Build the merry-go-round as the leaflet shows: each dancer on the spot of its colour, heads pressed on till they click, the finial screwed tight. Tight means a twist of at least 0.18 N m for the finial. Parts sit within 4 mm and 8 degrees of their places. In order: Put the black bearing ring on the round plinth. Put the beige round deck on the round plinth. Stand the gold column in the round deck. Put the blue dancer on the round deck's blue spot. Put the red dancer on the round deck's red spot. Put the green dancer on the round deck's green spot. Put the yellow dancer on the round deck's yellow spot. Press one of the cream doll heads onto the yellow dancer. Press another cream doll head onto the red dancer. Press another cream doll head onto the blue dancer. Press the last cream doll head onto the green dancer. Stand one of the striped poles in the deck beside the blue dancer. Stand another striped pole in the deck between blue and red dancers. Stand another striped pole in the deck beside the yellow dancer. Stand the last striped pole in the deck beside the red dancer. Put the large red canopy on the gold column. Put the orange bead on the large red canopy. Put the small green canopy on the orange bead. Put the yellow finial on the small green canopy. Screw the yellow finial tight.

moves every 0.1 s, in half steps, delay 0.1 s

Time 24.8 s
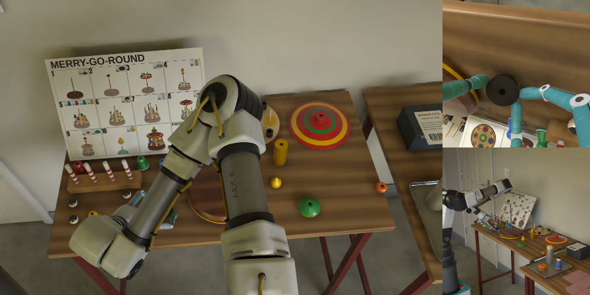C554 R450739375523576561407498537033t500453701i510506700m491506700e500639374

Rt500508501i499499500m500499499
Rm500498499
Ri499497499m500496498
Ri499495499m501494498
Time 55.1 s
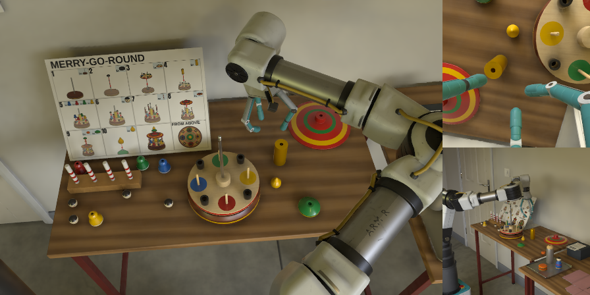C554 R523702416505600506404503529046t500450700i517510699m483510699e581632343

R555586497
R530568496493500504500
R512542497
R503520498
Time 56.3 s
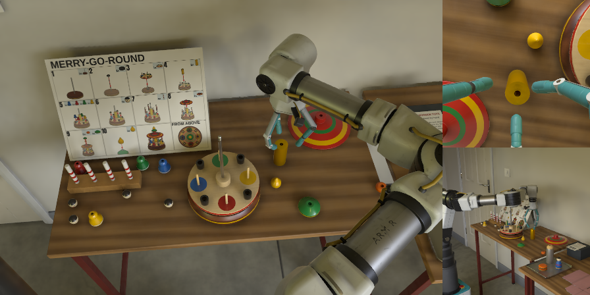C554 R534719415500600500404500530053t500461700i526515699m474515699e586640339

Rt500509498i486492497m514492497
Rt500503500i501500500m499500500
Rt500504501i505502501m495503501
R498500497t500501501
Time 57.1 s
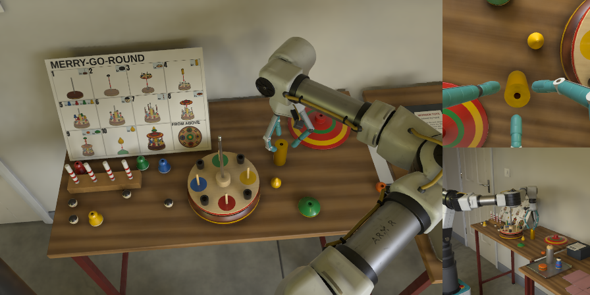C554 R534722415500600500405500530048t500470700i526515700m474515700e586641339

R496560498e497518507
R498546497e499514503
R499524498
hold
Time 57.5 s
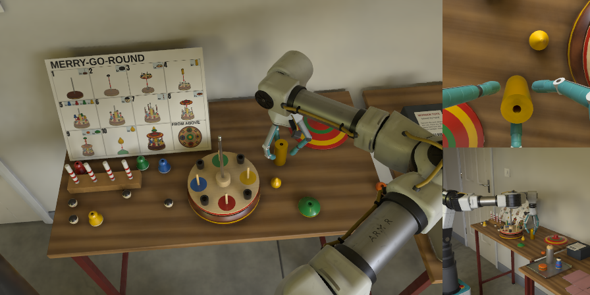C554 R534731415500600500405500530048t500470700i526515700m474515700e586643340

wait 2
R498498497
hold
Rt500503500i497499500m503498500
Rt500509500i492496500m507496500
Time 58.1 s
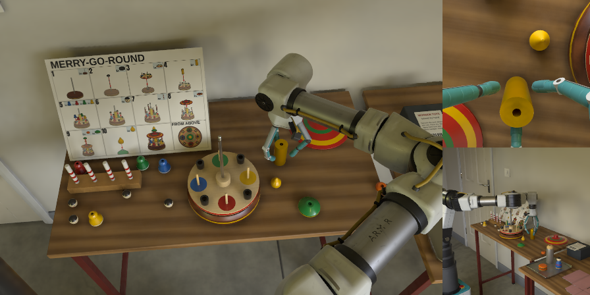C554 R534732415500600500404500530048t500470700i526515700m474515700e586643340

Rt500502500i498499500m502499500
Rt500506498i492495498m508495498
Rt500503500i498499500m502499500
Rt500504500i496498500m504498500
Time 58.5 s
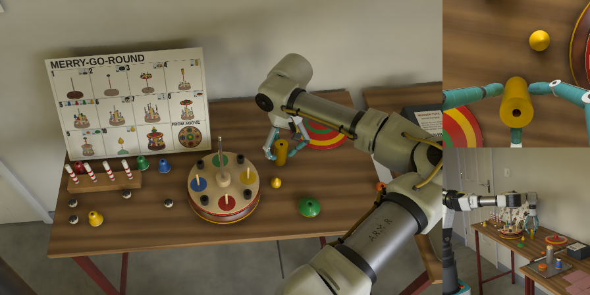C554 R534732415500600500404500530035t500476699i521512699m479512699e586643340

Rt500502499i494497498m506497498
Rt500509497i486492495m514492495
Rt500515495i479488492m521488492
Ri480489493
R499494498
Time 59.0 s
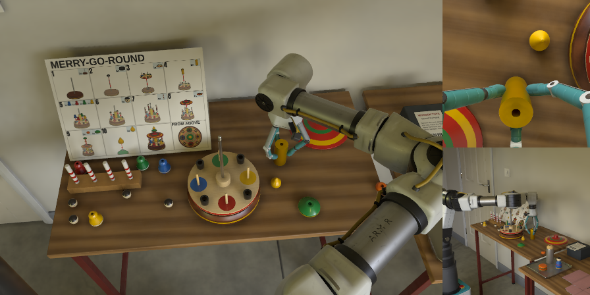C554 R534732415500600500405500530030t500478698i519510699m481511699e586643340

R499482498
R498462497
R492430495
R488400491
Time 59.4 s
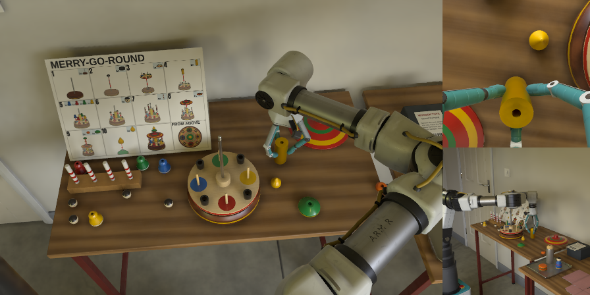C554 R534729415500600500404500530030t500479698i519510699m481511699e586643340

R477372489e498462497
R467358480e490452499
R454354474
R445356468
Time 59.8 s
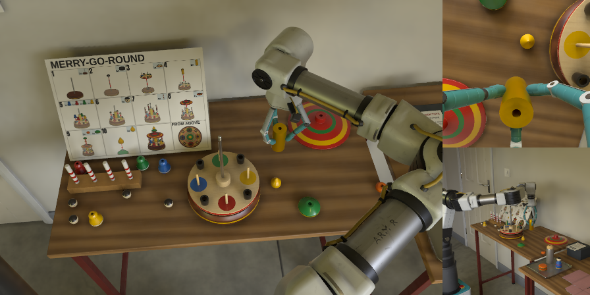C554 R530710414500600500405500530030t500479698i519510699m481511699e586638339

R435360463
R428364460e471444513
R419370456e464438515
R412376453
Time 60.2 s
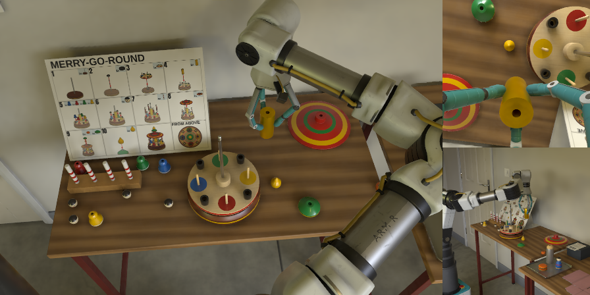C554 R520689409500600501405500530030t500479698i519510699m481511699e582630340

R405384448
R399392447
R398404445
R402422448e451448516
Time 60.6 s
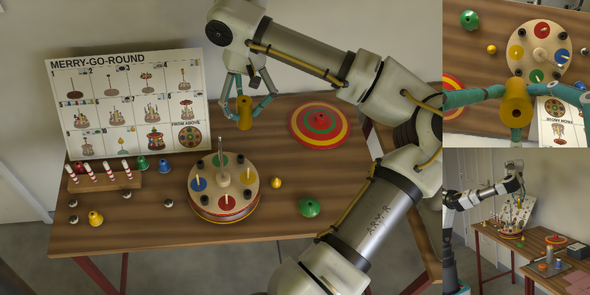C554 R506671401500600500405500530030t500479698i519510699m481511699e575619343

R422452457e462462511
R445478468
R470494481
hold
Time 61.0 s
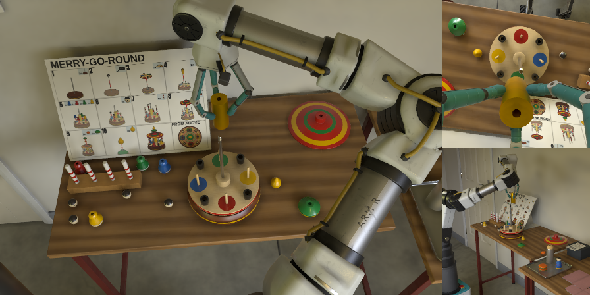C554 R494664395501600500405500530030t500479698i519510699m481511699e568612346

R494498494
hold
Rt500513496i480490493
hold
hold
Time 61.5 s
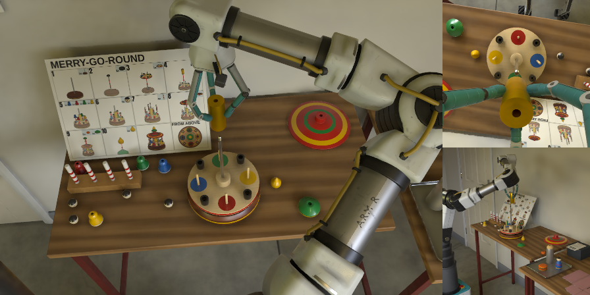C554 R493664395500600500404500530030t500479698i518510699m481511699e568612346

hold
R498498497
R499500491
R500502488
R501502486501500502500
R499502484
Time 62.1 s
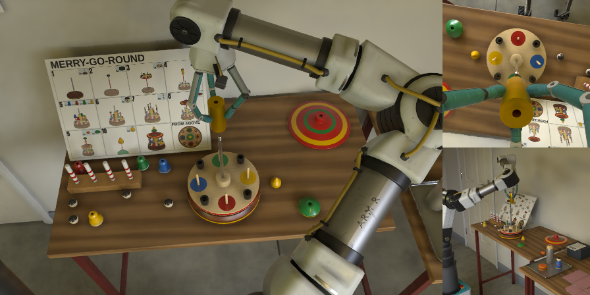C554 R493665394500600500404500530030t500479698i518511699m481511699e568612346

R501502483
R501504483
R502504485m521490493
R501506486t500512497i479490492m523492492
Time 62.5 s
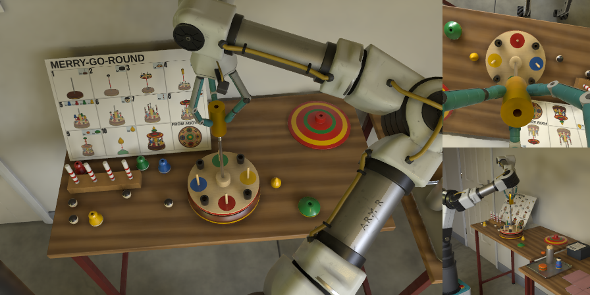C554 R493666392499600500405499530030t500479698i519511699m480509699e570613345

R502506487501500502500
R498508489
R499510494
R497512495
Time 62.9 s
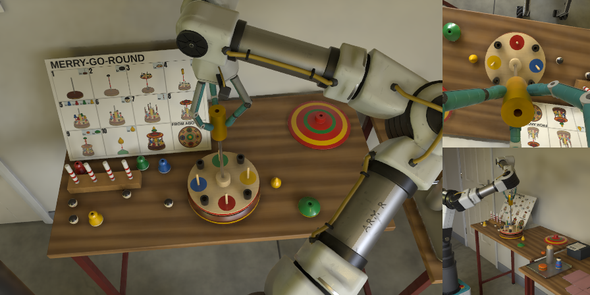C554 R494667390499600501405498530030t500480698i519511699m480510699e571614344

R498512497
R498512497t500511497m523493492
R498512497
R498510497
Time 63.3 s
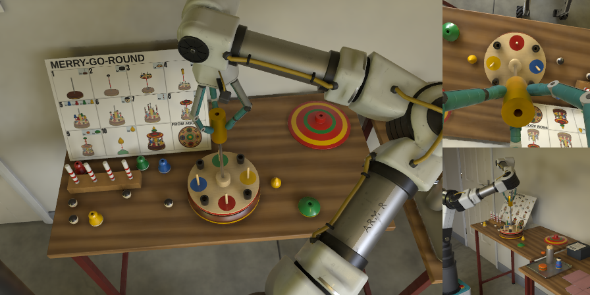C554 R494669390499600501405498530030t500480698i519511699m481511699e572615344

hold
hold
hold
hold
Ri478491492m523493492
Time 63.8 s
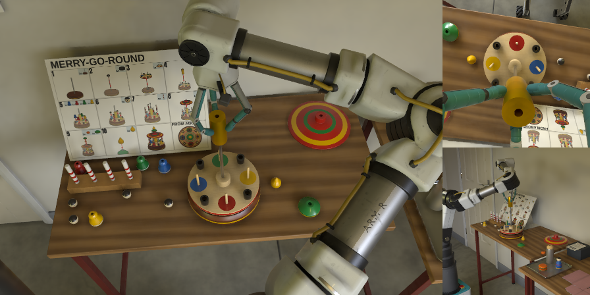C554 R494671390499600501405498530030t500480698i519510699m481511699e572615344

R499500498
R499512498
R498530497
R498554497t500510497i477492492e512520500
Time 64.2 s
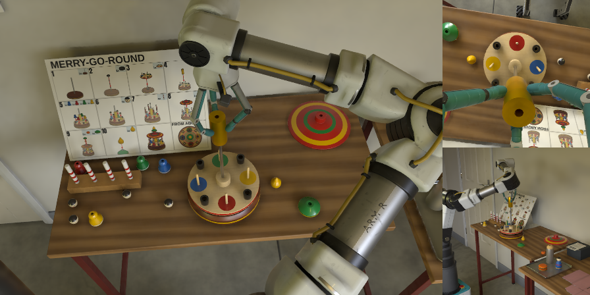C554 R494672390499600501405498530030t500480698i520511699m481511699e572616344

R498574497
R498584497
R496590498
R496592498
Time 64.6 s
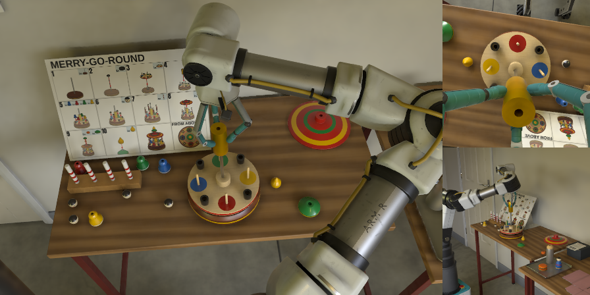C554 R494683390499600501405499530030t500480698i519511699m481511699e574619345

R496592498
R496594498e509536506
R496590498
R496584498
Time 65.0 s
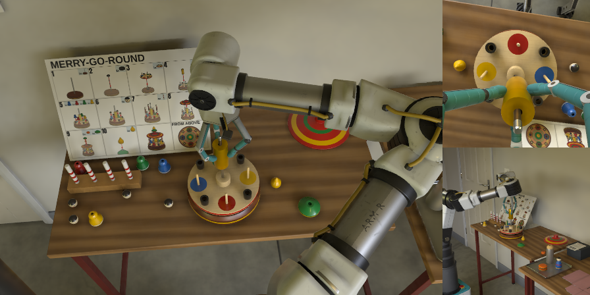C554 R494698390499600500405499530030t500480698i520511699m481511699e575625346

R496574498t500509498i476493492
R496558498
R498540497
hold
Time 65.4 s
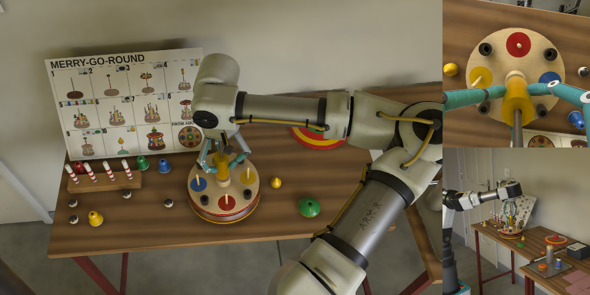C554 R494709390499600501405499530030t500479698i519511699m481511699e576630347

Ri475492491m523494492
hold
R497500499i477493492
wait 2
Rt500507499i482495495m518495495
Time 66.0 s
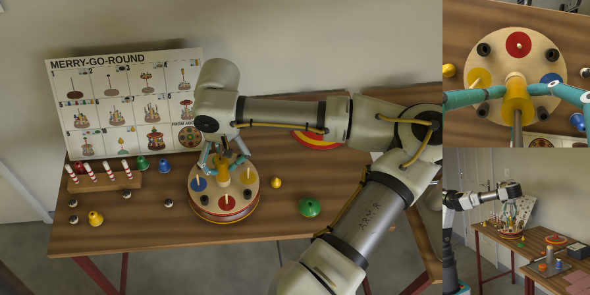C554 R494711390498600501404498530031t500479699i520510699m481510699e576631348

R497498499t500502500i494498499m506498499
Rt500499500i501500500m499500500
R499498498i501501500m499501500
Rt500499500i501501500m499502500
Rt500498500i501502500m498502500
Rt500495500i504503500m496503500
R499494498t500494500i504503500m496502500
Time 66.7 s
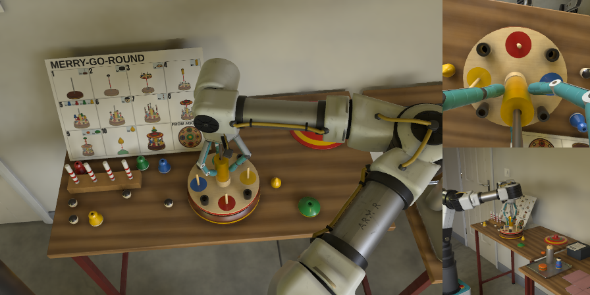C554 R494711390498600501405498530037t500476699i522512699m478513699e576631348

R498480497m497502500
R498460497t500498501
R498434497
R497416499i501501500e498466489
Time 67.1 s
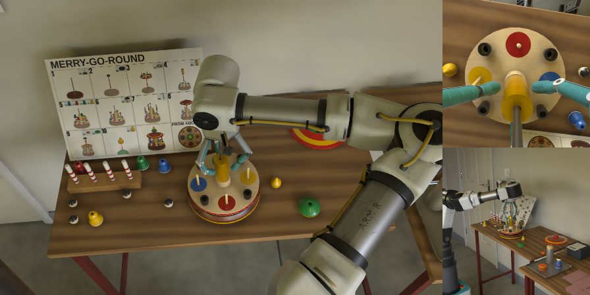C554 R494708390498600501405498530046t500470699i526515699m474515699e576630347

R497418502
R492432510500502500500
R478456530499504498500
R462478554499506498500
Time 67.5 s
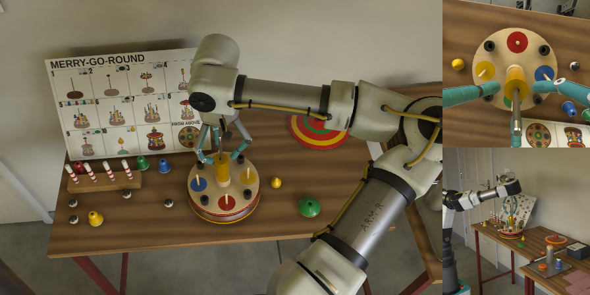C554 R493696391498600501405498530047t500470700i526515699m474515699e575625346

R440502574499508498500
R423522585500510500500t500499500
R407538581500512500500e403502564
R396550568502512499500
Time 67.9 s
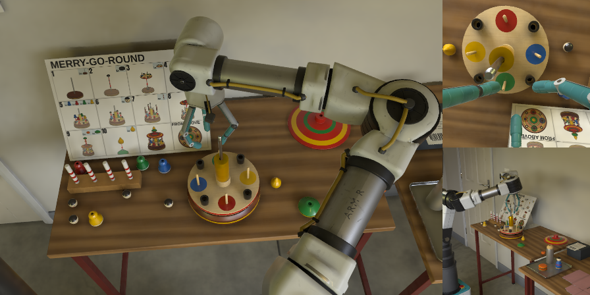C554 R485697403499600500406499534048t500470700i526515699m474515699e566624354

R388562550502512499500
R386570532502512499500
R387580515502514499500
R392588500503514501500e412534540
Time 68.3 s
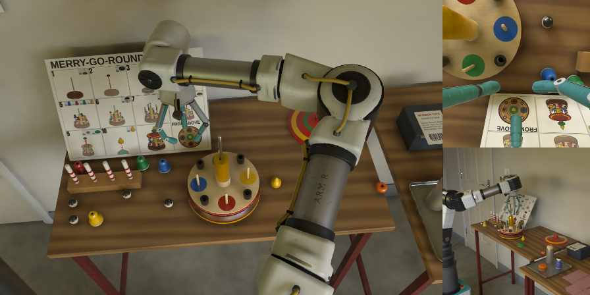C554 R468707411500600499409500541048t500469700i526515699m474515699e549625364

R404594493503512501500
R422596487501512502500
R446586489
R468568489501506502500
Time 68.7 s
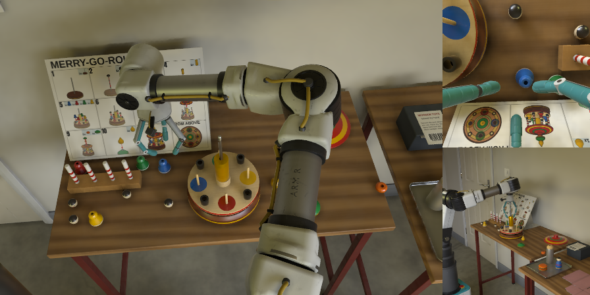C554 R453722411500600500412500547048t500469700i526515699m474515699e535631370

R484542493
hold
hold
hold
